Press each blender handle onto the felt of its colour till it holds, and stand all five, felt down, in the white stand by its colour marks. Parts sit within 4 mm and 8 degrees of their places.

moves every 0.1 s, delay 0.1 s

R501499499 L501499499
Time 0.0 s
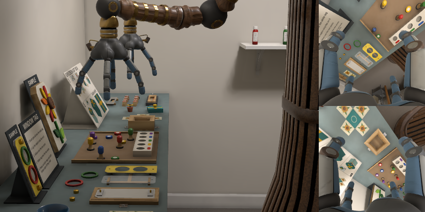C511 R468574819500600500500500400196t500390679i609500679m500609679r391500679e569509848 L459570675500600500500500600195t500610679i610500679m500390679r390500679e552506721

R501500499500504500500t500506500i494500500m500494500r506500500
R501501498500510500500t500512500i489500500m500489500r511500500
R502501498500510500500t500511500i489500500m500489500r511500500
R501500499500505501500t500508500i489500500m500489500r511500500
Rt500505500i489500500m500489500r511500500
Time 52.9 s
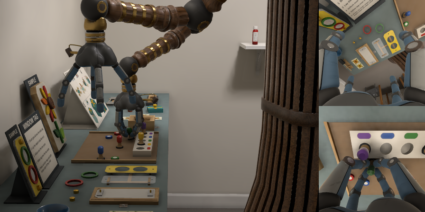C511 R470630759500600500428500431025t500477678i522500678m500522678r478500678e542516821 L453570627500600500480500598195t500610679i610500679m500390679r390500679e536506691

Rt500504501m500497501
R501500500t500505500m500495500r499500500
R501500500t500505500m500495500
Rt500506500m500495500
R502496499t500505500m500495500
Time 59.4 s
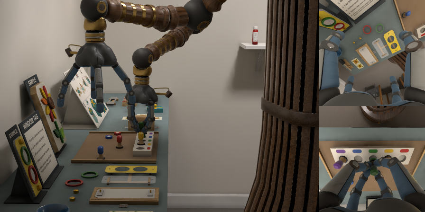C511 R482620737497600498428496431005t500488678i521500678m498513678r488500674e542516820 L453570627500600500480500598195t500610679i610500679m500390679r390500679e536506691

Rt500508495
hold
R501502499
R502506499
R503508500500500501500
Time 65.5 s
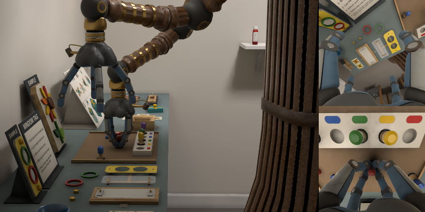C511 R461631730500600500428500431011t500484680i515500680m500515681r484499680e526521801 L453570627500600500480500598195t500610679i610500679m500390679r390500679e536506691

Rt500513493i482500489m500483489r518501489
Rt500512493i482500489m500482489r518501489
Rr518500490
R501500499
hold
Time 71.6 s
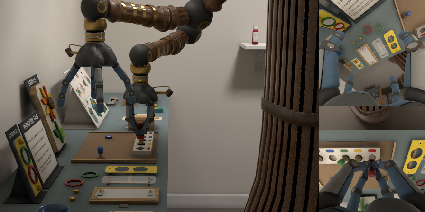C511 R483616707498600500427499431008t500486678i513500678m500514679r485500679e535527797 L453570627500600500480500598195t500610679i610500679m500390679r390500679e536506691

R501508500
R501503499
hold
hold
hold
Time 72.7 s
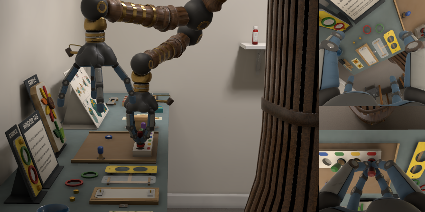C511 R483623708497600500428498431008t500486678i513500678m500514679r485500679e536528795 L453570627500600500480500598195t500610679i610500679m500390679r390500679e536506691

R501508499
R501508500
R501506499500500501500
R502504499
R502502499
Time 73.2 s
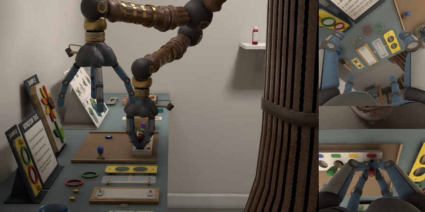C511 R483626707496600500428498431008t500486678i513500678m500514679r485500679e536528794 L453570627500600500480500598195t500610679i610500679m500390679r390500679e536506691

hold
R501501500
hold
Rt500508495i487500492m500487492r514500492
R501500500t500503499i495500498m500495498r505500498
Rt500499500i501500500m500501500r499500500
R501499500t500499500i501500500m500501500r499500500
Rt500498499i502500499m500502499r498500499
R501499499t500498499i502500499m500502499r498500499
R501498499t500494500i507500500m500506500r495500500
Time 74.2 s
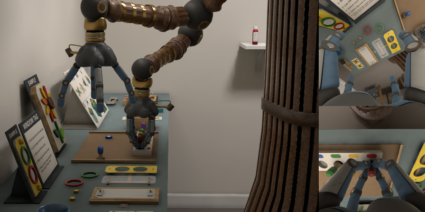C511 R483626707496600500428498431014t500483678i515500678m500517678r482500678e536528794 L453570627500600500480500598195t500610679i610500679m500390679r390500679e536506691

R502497499t500489501i512500501m500511501r490500501
R502496500t500486501i515500501m500515501r486500501
R501492500r489500500
R501485499i507500500
R501476499
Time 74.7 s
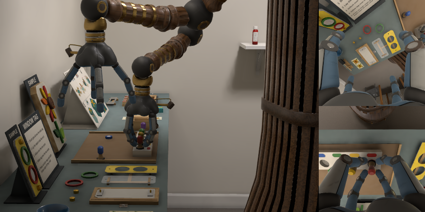C511 R483624707496600500428497431044t500468679i531500679m500531679r469500679e536528795 L453570627500600500480500598195t500610679i610500679m500390679r390500679e536506691

R498470499
R485472494
R471478487500499499500
R462487482500499498500
R457495481e467495471
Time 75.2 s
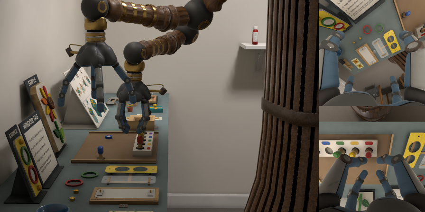C511 R472610703498600500428499430046t500468679i533500678m500533679r467500679e528526790 L454570627500600500480500598195t500610679i610500679m500390679r390500679e536506691

R456501481500500499500e464490472
R457504483e464488473
R463508485e469488475
R470510488499500501500e475489478
R480511491
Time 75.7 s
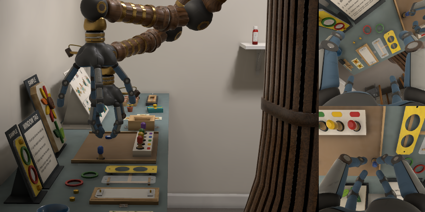C511 R451614693501600501428501430046t500468679i533500678m500533679r467500679e511520775 L453570627500600500480500598195t500610679i610500679m500390679r390500679e536506691

R488511495
R495509498
R499505500
hold
R501500500500500500500
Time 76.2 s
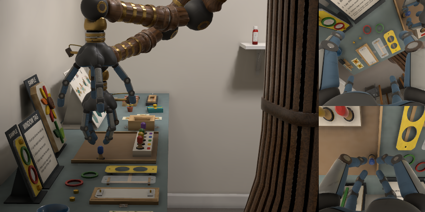C511 R447618692500600500428500430046t500468679i533500678m500533679r467500679e509520772 L453570627500600500480500598195t500610679i610500679m500390679r390500679e536506691

hold
hold
R502508500t500503500i498500500m500496499r503500500
R502516500500501500500t500505500i496500500m500494499r505500500
R502520499t500505500m500494500
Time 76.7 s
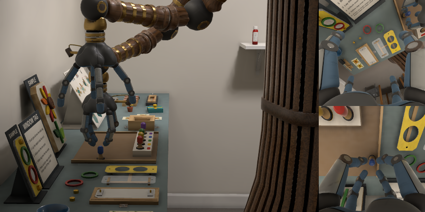C511 R447622692500600500428500431040t500470679i531500679m500530679r469500679e509520770 L453570627500600500480500598195t500610679i610500679m500390679r390500679e536506691

R501521499t500504500i496500500m500495500r505500500
R501518499i496500500m500497500
R500514500t500503499i495500499m500495498r505500498
R501508500t500501500i499500500m500499500r501500500
R502504500i499500500
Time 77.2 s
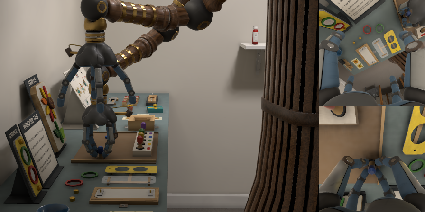C511 R447631692501600500428500431029t500475678i525500678m500524678r475500678e509521766 L453570627500600500480500598195t500610679i610500679m500390679r390500679e536506691

hold
Rm500501500
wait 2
Rt500505500i496500500m500496500r505500500
R501500500
Rt500505500i496500500m500496500r506500500
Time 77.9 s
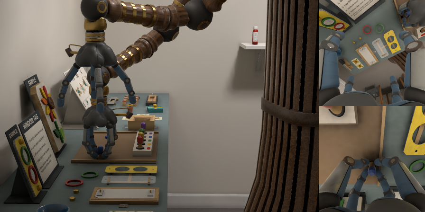C511 R447632692500600500428500431024t500479679i523500679m500523679r477500679e510521765 L453570627500600500480500598195t500610679i610500679m500390679r390500679e536506691

Rt500505500i496500500m500495500r506500500
Rt500505500i496500500m500495500r506500500
Rt500505500i495500500m500495500r506500499
Rt500505500i495500500m500495500r506500499
Rt500505500i495500500m500495500r506500500
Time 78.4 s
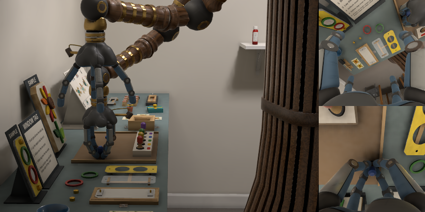C511 R447632692500600500428500431013t500485679i517500679m500517679r485500679e510521765 L453570627500600500480500598195t500610679i610500679m500390679r390500679e536506691

Rt500502499i499500499m500498499r502500499
Rt500506496i493500495m500492495r508500495
Rt500510493i486500491m500485490r514500490
Rt500513493i483500490m500481489r518500489
Rt500512493
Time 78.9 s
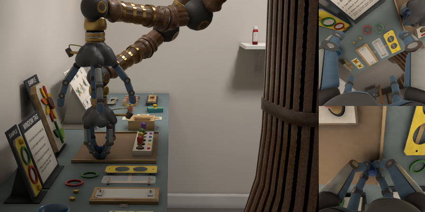C511 R447632692500600500428500431008t500487678i515500678m500515678r487500678e510521765 L453570627500600500480500598195t500610679i610500679m500390679r390500679e536506691

hold
R501500499
hold
R501496500
R502490501e496497504
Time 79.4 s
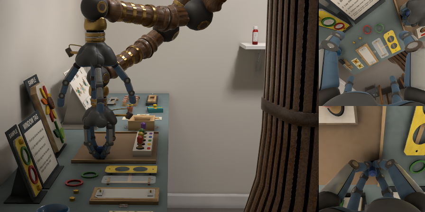C511 R447632692500600500428500431008t500487678i515500678m500515679r487500678e510521765 L453570627500600500480500598195t500610679i610500679m500390679r390500679e536506691

R502484507e498497512
R501480518
R502480531
R503484542
R503489548e516501534
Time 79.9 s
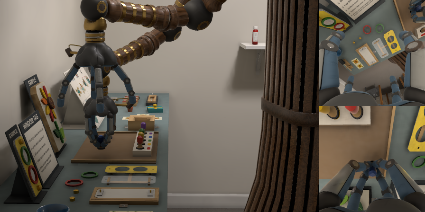C511 R447622705500600500428500431008t500487678i515500678m500515679r487500678e515522779 L453570627500600500480500598195t500610679i610500679m500390679r390500679e536506691

R503492550e515499533
R503493550e515498531
R503495550e515497529
R503497550e515495527
R503498550e514494526
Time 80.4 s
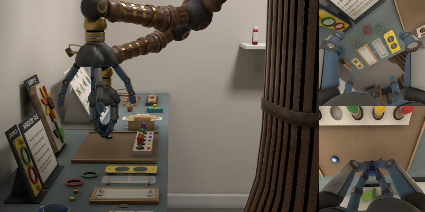C511 R447619733500600499428499431008t500487678i515500678m500515679r487500678e525522798 L453570627500600500480500598195t500610679i610500679m500390679r390500679e536506691

R503499550e513494524
R503500549e513494523
R503501546e511493520
R502503541e508494516
R502504531e505495511
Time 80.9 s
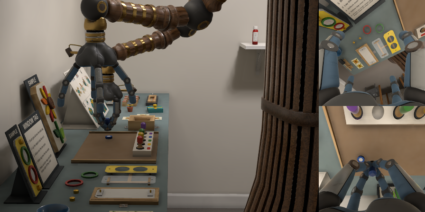C511 R448620759500600499428500431008t500487678i515500678m500515679r487500678e533519811 L453570627500600500480500598195t500610679i610500679m500390679r390500679e536506691

R502504522
R502503514
R501503507
hold
R501500499
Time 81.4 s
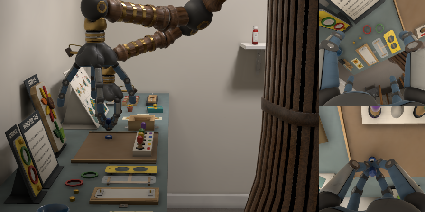C511 R447623766500600500428500431008t500487678i515500678m500515679r487500678e535518813 L453570627500600500480500598195t500610679i610500679m500390679r390500679e536506691

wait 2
Ri485501492m499482489r516501490
R501502499500500501500
R501508500500500502500
R501512500
R501512500501500501500
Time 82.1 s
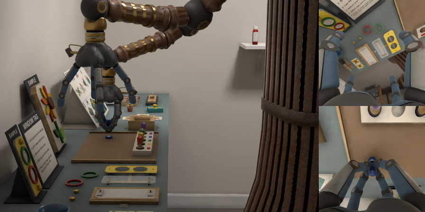C511 R447625766499600500428499431008t500488678i515500678m500515679r487500678e535519812 L453570627500600500480500598195t500610679i610500679m500390679r390500679e536506691

R501510499
R501508499500500501500
R501506499
R502505500
R502506500
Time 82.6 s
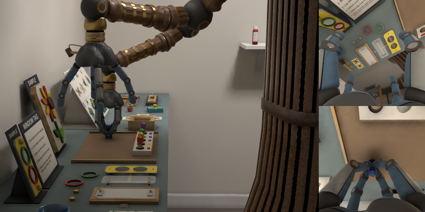C511 R447630766498600500428498431008t500488678i515500678m500515678r487500678e535520810 L454570627500600500480500598195t500610679i610500679m500390679r390500679e536506691

hold
hold
R501498499i484499491m500482490r516500490
R503490499
R509479496
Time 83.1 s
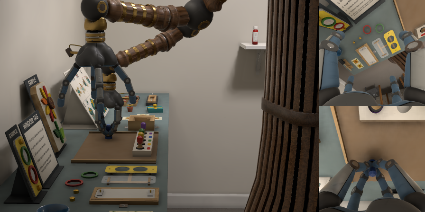C511 R447629766498600500428499431008t500488678i515500678m500515679r487500678e535520811 L453570627500600500479500598195t500610679i610500679m500390679r390500679e536506691

R517470492e512496513
R532473485e519498513
R544479480
R549487476
R548494476
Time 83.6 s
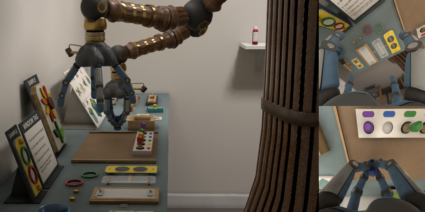C511 R460618761497600500428498431008t500488678i515500678m500515679r487500678e546520817 L454570627500600500480500598195t500610679i610500679m500390679r390500679e536506691

R544500478
R537503482e509497507
R528505487e496492511
R520507491e495494507
R511506494
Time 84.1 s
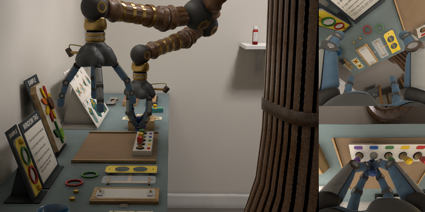C511 R481618751497600500428498431008t500488678i515500678m500515679r487500678e555519821 L453570627500600500479500598195t500610679i610500679m500390679r390500679e536506691

R505503497
R503501499
hold
Ri484501490
hold
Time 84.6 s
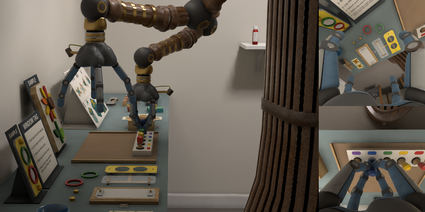C511 R484620750498600500428498431008t500488678i515500678m500515679r487500678e555519822 L453570627500600500480500598195t500610679i610500679m500390679r390500679e536506691

hold
hold
R500503500
R500507500499500500500
R501508499
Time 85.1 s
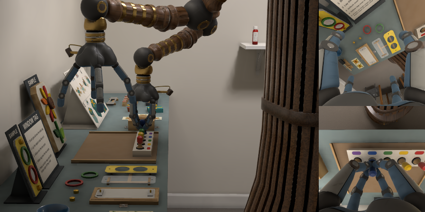C511 R484621750498600500428498431008t500488678i515501678m500516679r487500678e555519821 L453570627500600500480500598195t500610679i610500679m500390679r390500679e536506691

R501508500
R501508499
R501508499
R501506499
R501504499
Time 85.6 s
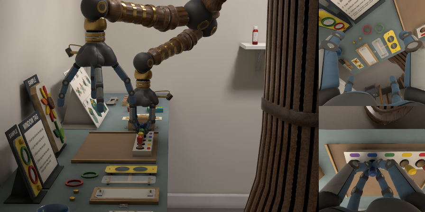C511 R484626750498600499428498431008t500488678i515501678m500516679r487500678e554520820 L453570627500600500480500598195t500610679i610500679m500390679r390500679e536506691

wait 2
Rt500508495i488500494m499486492r513500493
Rt500503499i496500498m500495498r504500498
R501499500t500499500i501500500m500501500r499500500
Rt500499500i501500500m500501500r499500500
R502499500t500498499i501500499m500502499r499500499
R502498499t500498499i502500499m500502499r498500499
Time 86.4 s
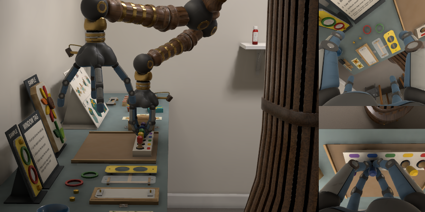C511 R484626750498600499428498431012t500486679i517500678m500517679r485500679e554520820 L453570627500600500480500598195t500610679i610500679m500390679r390500679e536506691

R501497499t500493500i506500500m500505500r494500500
R501496499t500488501i512500501m500510501r488500501
R501492499t500485501i516500501m500514501r484500501
R501486499i511500501m500510500
R501478500t500494500i505500501m500506500
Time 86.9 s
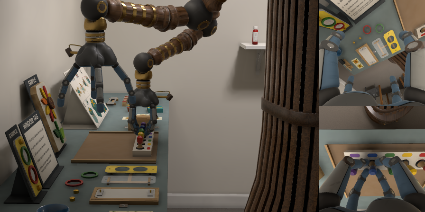C511 R484625750498600499428498431034t500473679i528500678m500527679r474500678e554519821 L453570627500600500480500598195t500610679i610500679m500390679r390500679e536506691

R501470499
R498463496e498496505
R495460493
R493464490
R492470489
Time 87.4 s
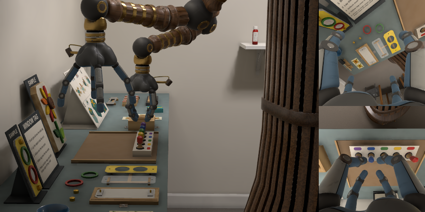C511 R482606748498600499428498431046t500467679i533500679m500533679r467500679e553516824 L453570627500600500480500598195t500610679i610500679m500390679r390500679e536506691

R494477490
R496483493
R498490496
R500495498
hold
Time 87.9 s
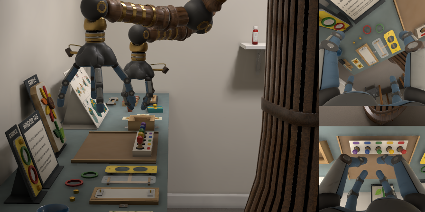C511 R479596745498600499428498431046t500467679i533500679m500533679r467500679e549516823 L453570627500600500480500598195t500610679i610500679m500390679r390500679e536506691

hold
R501499499
hold
hold
hold
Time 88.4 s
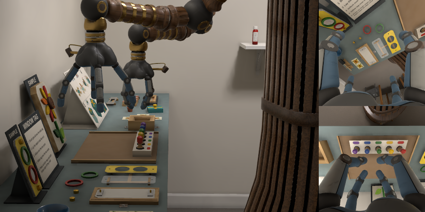C511 R479596744498600499428498431046t500467679i533500679m500533679r467500679e549516823 L453570627500600500480500598195t500610679i610500679m500390679r390500679e536506691

hold
hold
hold
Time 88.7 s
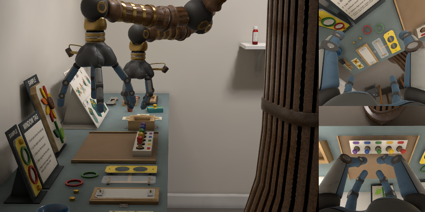C511 R479596744498600499428498431046t500467679i533500679m500533679r467500679e549516823 L453570627500600500480500598195t500610679i610500679m500390679r390500679e536506691

R501499499
done
